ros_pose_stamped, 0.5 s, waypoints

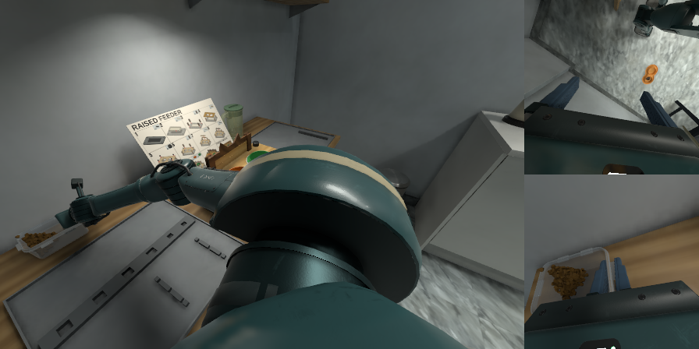R 763 -312 48, 81 -16 -56, -28 -95 -13, 12. L 242 410 275, 1 0 -100, -98 -18 -1, 110. Base. Head -73 37. Camera 55 -83 539, 24 -76 -60, -95 -30 0
right_pose: {position: {x: 0.7625, y: -0.3116, z: 0.0477}, orientation: {x: 0.869, y: -0.155, z: 0.471, w: 0.011}}
right_gripper: {position: 0.0120}
left_pose: {position: {x: 0.2415, y: 0.4104, z: 0.2745}, orientation: {x: -0.767, y: 0.642, z: -0.003, w: 0.003}}
left_gripper: {position: 0.1100}
base: {forward: 0.0000, left: 0.0000, turn_left: 0.000}
head: {pan: -1.268, tilt: 0.648}

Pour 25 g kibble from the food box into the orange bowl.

right_pose: {position: {x: 0.7626, y: -0.3117, z: 0.0487}, orientation: {x: 0.868, y: -0.155, z: 0.472, w: 0.011}}
right_gripper: {position: 0.0361}
left_pose: {position: {x: 0.2426, y: 0.4126, z: 0.2740}, orientation: {x: -0.767, y: 0.642, z: -0.003, w: 0.003}}
base: {forward: 0.0000, left: -0.0002, turn_left: 0.000}
